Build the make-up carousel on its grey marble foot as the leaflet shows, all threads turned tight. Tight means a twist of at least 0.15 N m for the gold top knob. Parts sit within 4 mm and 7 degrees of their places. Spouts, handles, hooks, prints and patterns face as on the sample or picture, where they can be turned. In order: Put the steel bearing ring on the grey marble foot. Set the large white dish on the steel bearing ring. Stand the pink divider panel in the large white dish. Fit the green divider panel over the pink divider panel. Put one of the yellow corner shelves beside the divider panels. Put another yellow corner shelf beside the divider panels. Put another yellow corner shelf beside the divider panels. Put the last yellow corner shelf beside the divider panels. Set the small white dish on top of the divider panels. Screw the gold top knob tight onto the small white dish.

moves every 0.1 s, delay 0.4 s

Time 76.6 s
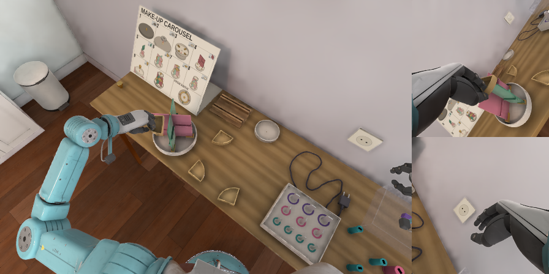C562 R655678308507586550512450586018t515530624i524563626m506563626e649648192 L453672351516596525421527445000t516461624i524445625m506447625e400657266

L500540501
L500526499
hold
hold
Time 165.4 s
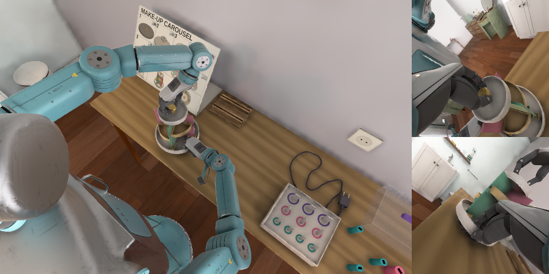C562 R485720354469588536442453567004t516535625i525555626m506553624e517668255 L471674373496600496583505556022t521472624i524435626m505436625e433614360

R501492498t500499500m500504501 L500488500t497505500e499487501
R505485494t500501500 L501479500501500499500t498501500m501499500e495481504
R511477487 L502473501505500495500e487475510
R517472480 L503471502508500492500e481473513
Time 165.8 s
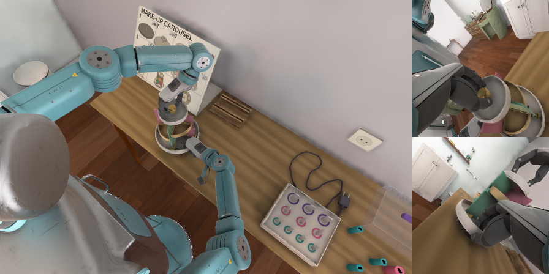C562 R485719354469588536442453567019t515528624i524564625m506562624e517668255 L471675373496600496582505556038t518480624i524427626m505427625e434613360

R523468474 L504470503510499490500i499500500e480470511
R523473473 L504474502511500490500
R514484484 L505474503511500489500
R504496495500499500500 L505479503510500490500
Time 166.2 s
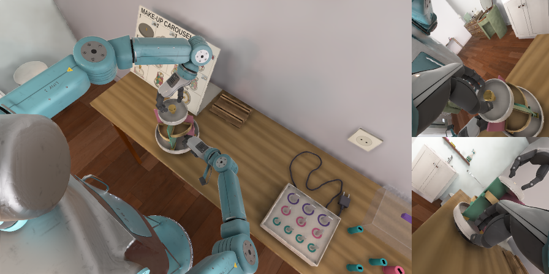C562 R488712350469588536442453567021t515529624i524565626m506564625e525665248 L472665373501600501583499556044t516483624i524424626m506424625e429603363

L502488502
hold
L501500500500500500500
hold
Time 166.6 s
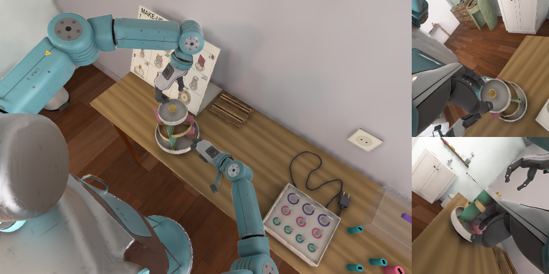C562 R495703341469588536442453566021t515529624i524565626m506564625e531662240 L475654375516597517581477555044t516483624i523424626m506424625e421593367

hold
hold
hold
hold
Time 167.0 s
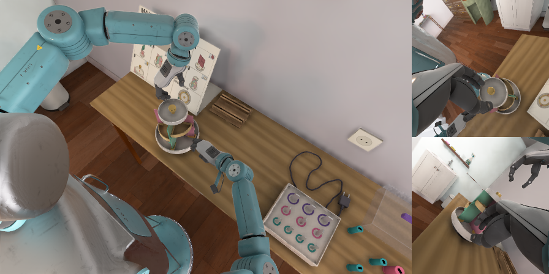C562 R495703341469588535442453566021t515529624i524565626m506564625e531662240 L475652376519596520580473554044t516483624i523424626m506424625e420592367

hold
hold
hold
hold
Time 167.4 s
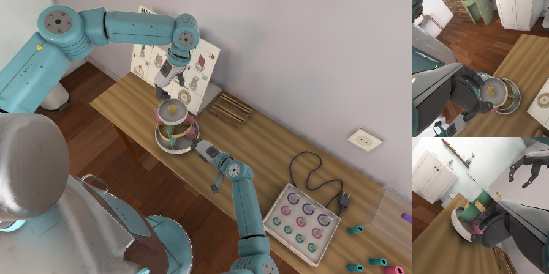C562 R495703341469588535442453566021t515529624i524565626m506564625e531662240 L475652376519596520580473554044t516483624i523424626m506424625e420592367

hold
hold
hold
hold
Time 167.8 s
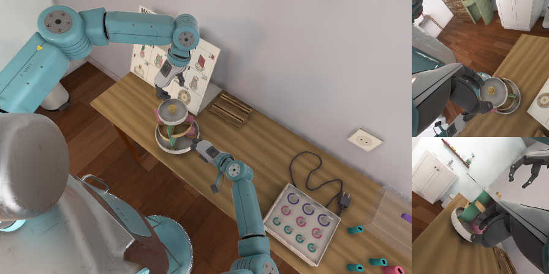C562 R495703341469588535442453566021t515529624i524565626m506564625e531662240 L475652376519596520580473554044t516483624i523424626m506424625e420592367

done
